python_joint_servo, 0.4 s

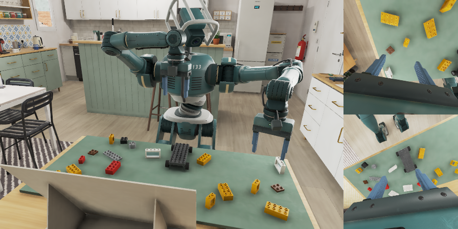R joints 122 13 -92 92 -59 94 -91, 385 9 290, 0 0 -100, 17 99 0, 77. L joints 110 49 -112 74 -76 88 2, 540 355 158, -1 1 -100, -35 -93 -1, 78. Torso joints 350. Base. Camera 1256 180 546, -91 -19 -36, -21 98 1
right.servo_j([2.128, 0.232, -1.612, 1.600, -1.025, 1.642, -1.594])
right.gripper.move(0.077)
left.servo_j([1.926, 0.848, -1.956, 1.292, -1.322, 1.542, 0.031])
left.gripper.move(0.078)
torso.move(0.350)
base.move(0.000, 0.000, 0.000)

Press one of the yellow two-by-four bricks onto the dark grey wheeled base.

right.servo_j([2.078, 0.390, -1.789, 1.638, -1.104, 1.530, -1.276])
right.gripper.move(0.073)
left.servo_j([1.819, 0.657, -1.902, 1.183, -1.325, 1.499, -0.386])
